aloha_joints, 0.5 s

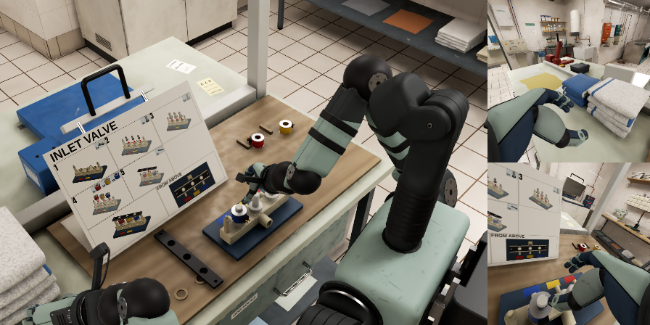R joints 150 -4 55 128 67 -4 94, 449 -75 142, 41 22 -89, 53 -85 3, 54, tips 12 7 104, 20 73 105, 5 73 106, -9 34 56. L joints 167 81 52 115 84 17 15, 479 442 268, 63 -32 -71, -45 -89 0, 44, tips 13 -11 104, 19 -67 105, 5 -68 105, -8 -33 56. Torso joints 703. Camera -71 648 1060, 43 -59 -68, -81 -59 0
[2.909, 1.414, 0.909, 2.011, 1.467, 0.301, 0.254, 0.55, 0.013, -0.011, 0.104, 0.019, -0.067, 0.105, 0.005, -0.068, 0.105, -0.008, -0.033, 0.056, 2.616, -0.069, 0.955, 2.231, 1.167, -0.073, 1.637, 0.67, 0.012, 0.007, 0.104, 0.020, 0.073, 0.105, 0.005, 0.073, 0.106, -0.009, 0.034, 0.056, 0.703]

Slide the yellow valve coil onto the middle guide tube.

[2.909, 1.419, 0.909, 2.008, 1.467, 0.302, 0.249, 0.55, 0.013, -0.010, 0.104, 0.019, -0.067, 0.105, 0.005, -0.068, 0.105, -0.008, -0.033, 0.056, 2.698, 0.656, 0.583, 2.264, 0.880, 0.226, 0.516, 0.68, 0.012, 0.006, 0.104, 0.020, 0.073, 0.105, 0.005, 0.073, 0.106, -0.009, 0.034, 0.055, 0.703]
